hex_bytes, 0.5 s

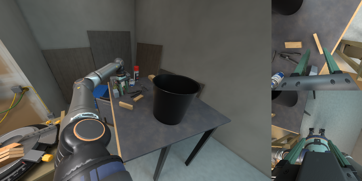R 196 35 57, 0 100 0, 54 0 -84, 80. L -87 392 610, 13 99 -6, -66 4 -75, 46. Camera 552, 0 53 85, 100 0 0

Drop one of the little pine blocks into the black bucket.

80080080080080080000077185DB487CD78255C000
